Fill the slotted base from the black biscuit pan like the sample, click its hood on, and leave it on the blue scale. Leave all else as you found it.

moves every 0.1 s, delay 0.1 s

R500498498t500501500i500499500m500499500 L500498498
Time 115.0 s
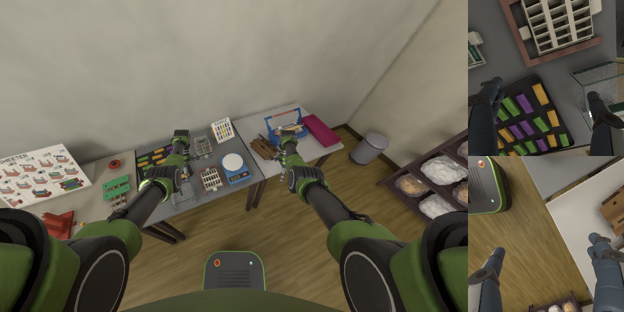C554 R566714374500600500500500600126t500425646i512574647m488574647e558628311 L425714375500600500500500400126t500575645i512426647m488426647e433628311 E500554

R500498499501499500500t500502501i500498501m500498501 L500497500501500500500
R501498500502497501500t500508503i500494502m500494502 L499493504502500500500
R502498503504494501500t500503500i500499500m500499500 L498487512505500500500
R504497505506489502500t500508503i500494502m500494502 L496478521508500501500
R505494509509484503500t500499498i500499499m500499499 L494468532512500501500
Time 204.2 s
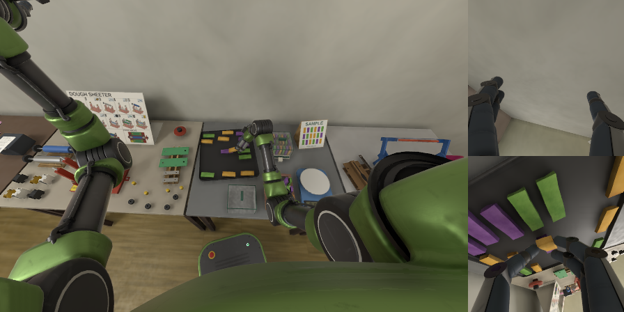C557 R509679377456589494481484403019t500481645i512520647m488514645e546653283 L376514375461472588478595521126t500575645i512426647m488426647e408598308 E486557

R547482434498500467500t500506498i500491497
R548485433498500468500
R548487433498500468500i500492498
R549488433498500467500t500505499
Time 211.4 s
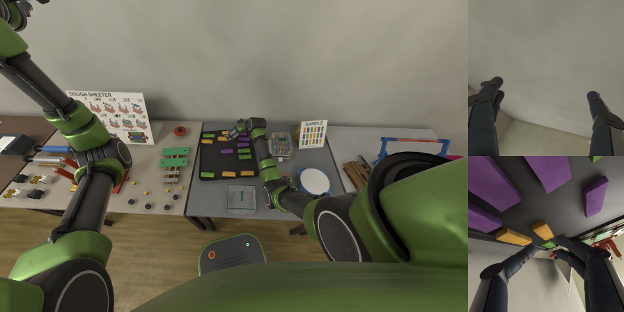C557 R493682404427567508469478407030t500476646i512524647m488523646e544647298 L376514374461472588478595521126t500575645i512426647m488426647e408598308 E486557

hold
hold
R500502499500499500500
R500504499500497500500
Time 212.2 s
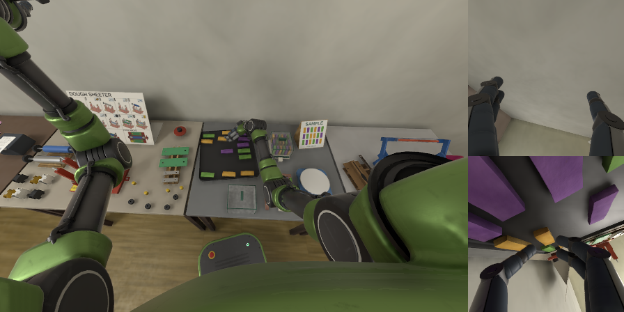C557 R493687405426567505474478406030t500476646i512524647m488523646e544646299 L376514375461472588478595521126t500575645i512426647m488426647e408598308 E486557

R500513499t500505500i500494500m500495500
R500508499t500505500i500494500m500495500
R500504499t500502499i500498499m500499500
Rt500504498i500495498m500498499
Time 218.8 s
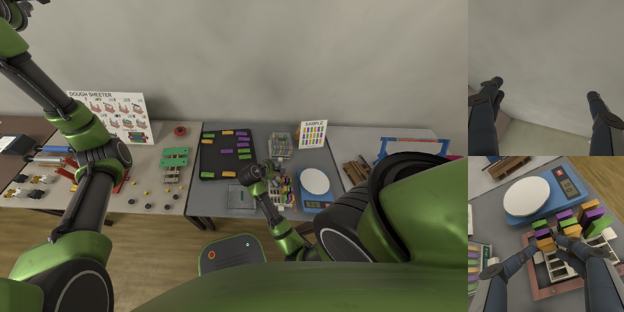C557 R560674331567574495474517405030t500476645i512523647m488522646e562653244 L378511376461472587478595521126t500575645i512426647m488426647e410594309 E486557

R490488502500500502500
R484482509501500506500m500501500
R475480519501500513500
R464484529501500521500
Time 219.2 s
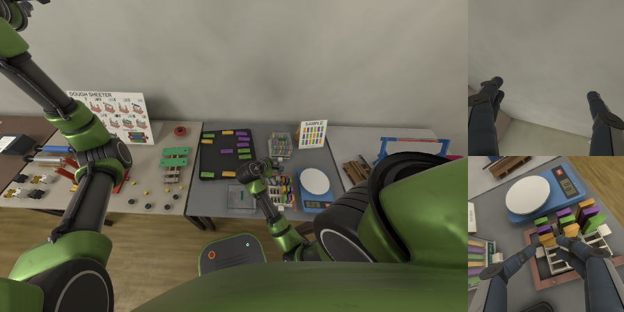C557 R557670332564577495473517405030t500476645i512524647m488523647e561653246 L378511376461472587478595521126t500575645i512426647m488426647e410594309 E486557

R454489538501500527500
R447493544502500530500
R442496548502500530500
R440498549502500529500
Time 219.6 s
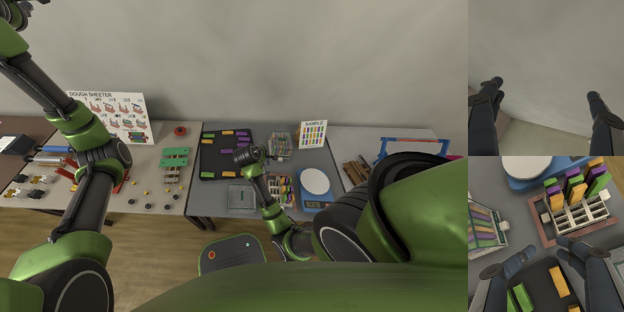C557 R541667345539592496469509405030t500476645i512524647m488523647e553654260 L378511376461472587478595521126t500575645i512426647m488426647e410594309 E486557

R439500550501500528500
R439502550502500527500
R439504550502500526500
R439505550502500526500
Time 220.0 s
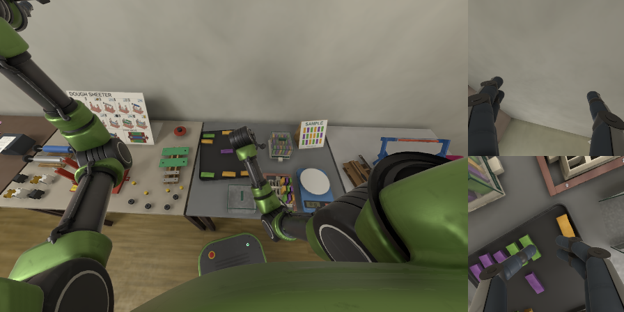C557 R517671360509600497467500406030t500476645i512524647m488523647e542655274 L376514375461472588478595521126t500575645i512426647m488426647e408598308 E486557

R439506549502500526500
R439508549502500527500
R440510549502500528500
R440511550502500529500
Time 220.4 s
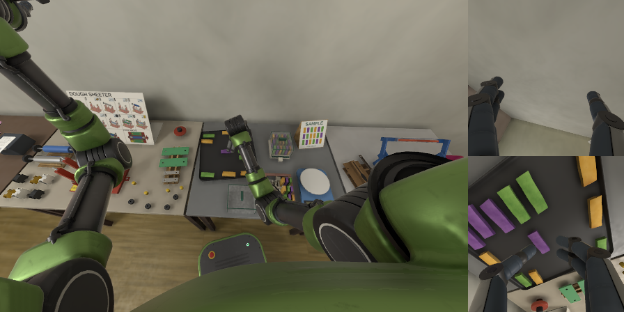C557 R496673377479598498468492405030t500476645i512524647m488523647e537651287 L376514375461472588478595521126t500575645i512426647m488426647e408598308 E486557

R442513548502500531500
R445515545503500532500
R454516538503500531500
R465516530503501528500
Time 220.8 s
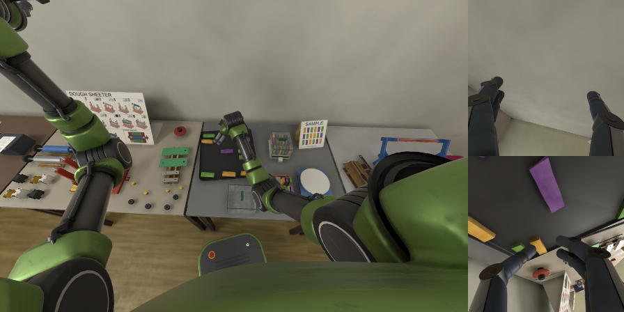C557 R476677393448585500473483405030t500476645i512524647m488523647e534646297 L376514375461472588478595521126t500575645i512426647m488426647e408598308 E486557

R476515520502501523500
R486514512501501517500
R493510506501501511500
hold
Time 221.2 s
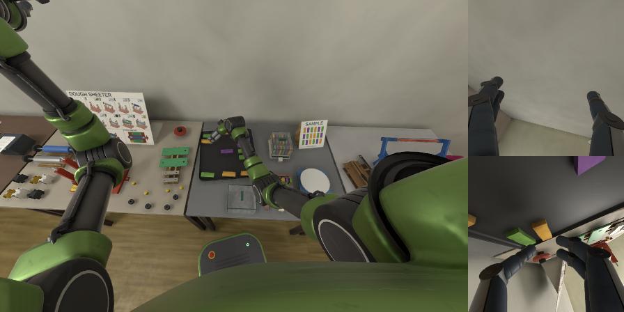C557 R467682400428570501478478405030t500476645i512524647m488523647e534643301 L376514374461472588478595521126t500575645i512426647m488426647e408598308 E486557

R500502500501500503500
hold
R501500499
hold
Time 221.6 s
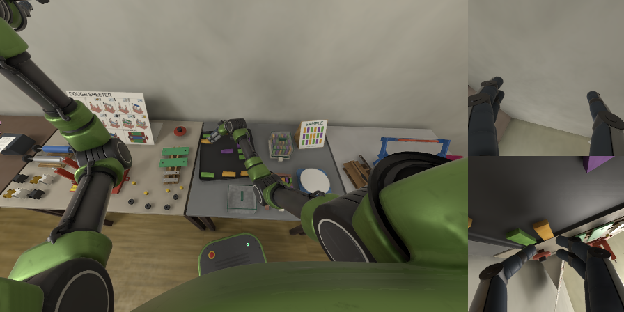C557 R467683400426567501478478405030t500476645i512524647m488523647e534644301 L376514374461472588478595521126t500575645i512426647m488426647e408598308 E486557

hold
R501503499
R501506499
R501512499
R500516499
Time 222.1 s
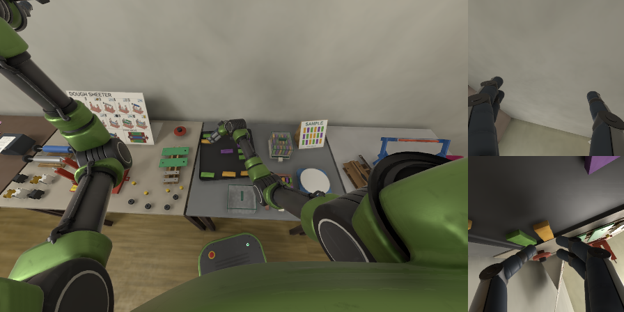C557 R467684400426567502478478405030t500476645i512524647m488523647e534644301 L376514375461472588478595521126t500575645i512426647m488426647e408598308 E486557

R500517499
R500515499t500503501i500495500m500496500
R501511499t500504501i500494500m500495500
R501507499t500504500i500494500m500495500
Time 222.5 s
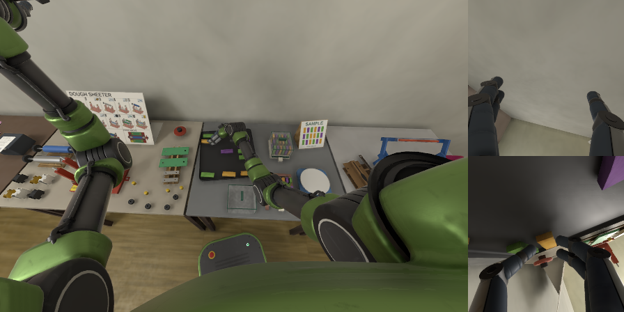C557 R466689400425567501479478405029t500477645i512523647m488523647e534644301 L376514375461472588478595521126t500575645i512426647m488426647e408598308 E486557

Ri500498499m500499499
R501503498500499499500t500504498i500495498m500497499
Rt500507497i500493497m500496498
Rt500506498m500496499
